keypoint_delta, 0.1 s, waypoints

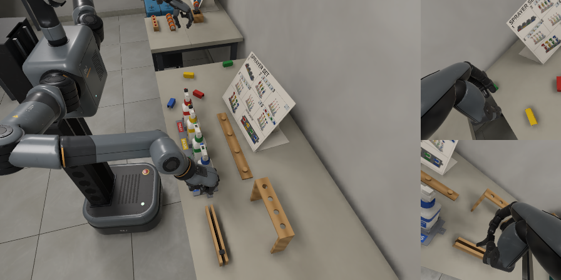R -23 717 407, -8 100 -3, 99 8 13, 5, tips 17 30 107, 25 59 109, 6 45 64, -13 42 57. L -142 636 1335, -1 100 1, -100 -1 -9, 28, tips 17 -24 123, 26 -69 124, 6 -69 124, -13 -40 67. Base. Camera 1720, 0 76 65, 100 0 0

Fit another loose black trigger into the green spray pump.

R477493570497498501486499499t501504499i499493496m500500500r500499500 L500500500497500499506500500t500500500i500500501r500500500 B500500500
